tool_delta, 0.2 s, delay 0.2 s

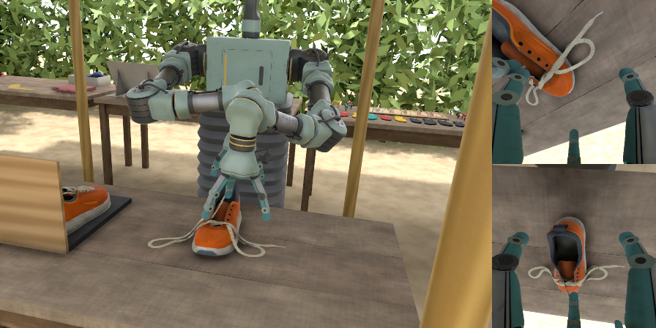R -13 407 1057, -9 100 0, 77 7 -63, 142, tips 0 -82 146, 71 41 147, -70 40 147. L -11 407 882, -8 100 0, 95 8 -31, 142, tips 0 82 147, 70 -41 147, -71 -41 146. Base. Camera 535, 1 32 95, 100 -5 0

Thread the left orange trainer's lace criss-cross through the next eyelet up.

R527525470499501496500t500499500i500500500m486509492 L523537469499501497500t500500500i519494490m500500500 B500500500
